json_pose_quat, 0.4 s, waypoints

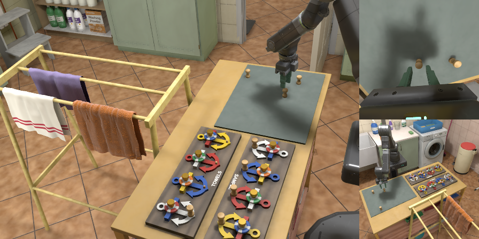R 463 -297 83, 0 0 -100, -26 -97 0, 35. Base. Camera 179 1142 1109, 39 -67 -64, -90 -42 -12
{"arm": {"position": [0.463, -0.297, 0.083], "rotation": [0.001, 0.992, -0.129, -0.001], "gripper": 0.035}, "base": [0.000, 0.000, 0.000]}

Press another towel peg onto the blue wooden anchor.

{"arm": {"position": [0.462, -0.295, 0.077]}}
